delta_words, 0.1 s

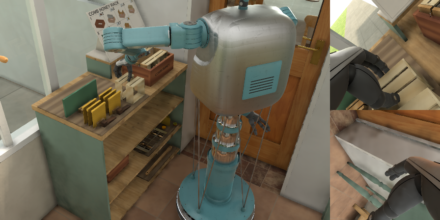R 595 1214 1500, 40 52 -75, 76 27 59, 96, tips 15 -12 123, 21 106 124, 4 106 125. L -192 905 1550, 0 100 -1, 86 -1 -52, 42, tips 15 -18 124, 24 -74 125, 7 -75 125. Base. Camera 1822, 2 58 81, 100 -3 0

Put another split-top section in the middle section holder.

R right 0 L right 0 close 15t501490498i499506499m500505499 B500500500
